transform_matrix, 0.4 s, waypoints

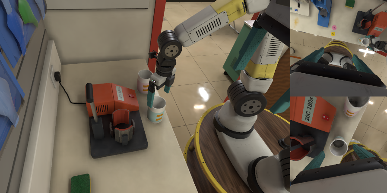R 417 -273 153, 0 0 -100, -82 -57 0, 110. L 354 31 511, 0 0 -100, 0 -100 0, 110. Camera 654 228 739, -22 -64 -73, -97 24 9
right matrix: 0.573 -0.819 -0.004 0.417 -0.819 -0.573 0.000 -0.273 -0.003 0.003 -1.000 0.153; gripper: 0.110
left matrix: 1.000 0.000 -0.002 0.354 0.000 -1.000 0.001 0.031 -0.002 -0.001 -1.000 0.511; gripper: 0.110

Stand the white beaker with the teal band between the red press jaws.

right matrix: 0.573 -0.820 0.000 0.417 -0.820 -0.573 -0.002 -0.273 0.001 0.001 -1.000 0.081; gripper: 0.104
left matrix: 1.000 0.000 -0.001 0.355 0.000 -1.000 0.000 0.031 -0.001 0.000 -1.000 0.511
